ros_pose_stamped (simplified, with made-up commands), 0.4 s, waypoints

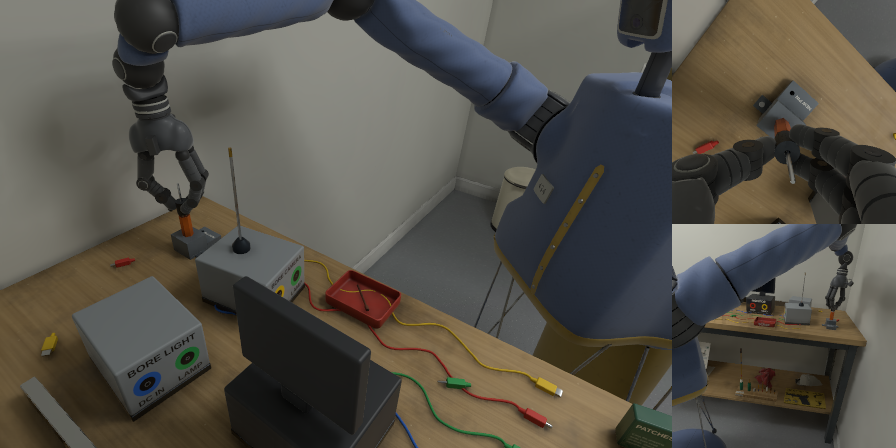R 922 -87 125, -8 0 -100, -99 11 8, 10, tips 0 -18 176, 15 14 178, -15 14 178. Base. Camera 715 666 552, -13 -83 -55, -99 13 3
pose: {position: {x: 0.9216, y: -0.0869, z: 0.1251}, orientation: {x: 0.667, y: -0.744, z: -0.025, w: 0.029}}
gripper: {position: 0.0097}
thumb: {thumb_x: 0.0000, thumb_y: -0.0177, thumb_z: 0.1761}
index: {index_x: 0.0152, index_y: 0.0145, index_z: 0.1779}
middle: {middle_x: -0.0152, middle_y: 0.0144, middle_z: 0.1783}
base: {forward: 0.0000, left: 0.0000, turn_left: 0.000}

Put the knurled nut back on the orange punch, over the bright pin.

pose: {position: {x: 0.9204, y: -0.0888, z: 0.1246}, orientation: {x: 0.350, y: -0.936, z: -0.035, w: 0.018}}
gripper: {position: 0.0000}
thumb: {thumb_x: 0.0000, thumb_y: -0.0050, thumb_z: 0.1710}
index: {index_x: 0.0152, index_y: 0.0056, index_z: 0.1743}
middle: {middle_x: -0.0152, middle_y: 0.0032, middle_z: 0.1741}
base: {forward: 0.0000, left: 0.0001, turn_left: 0.000}
